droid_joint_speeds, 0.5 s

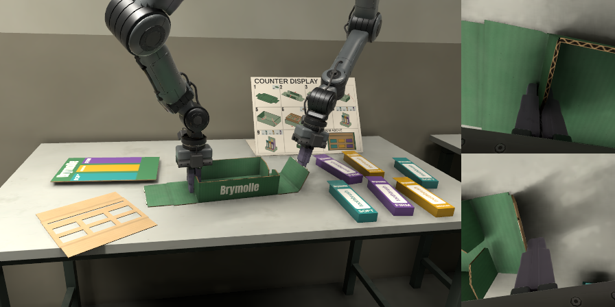R joints 17 43 -104 105 3 -50 -49, 112 -121 50, 12 19 -97, -53 -82 -23, 0. L joints 32 31 -89 80 -43 -40 -93, 294 163 15, 1 0 -100, -55 -84 0, 6. Torso joints 678. Base. Camera -410 855 481, 60 -72 -34, -76 -65 3

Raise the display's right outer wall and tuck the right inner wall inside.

[-0.15, -0.24, 0.59, -0.08, -1.16, -0.42, 0.59, 1.00, 0.00, 0.00, 0.00, 0.00, 0.00, 0.00, 0.00, 0.95, 0.000, 0.000, 0.000, 0.000]
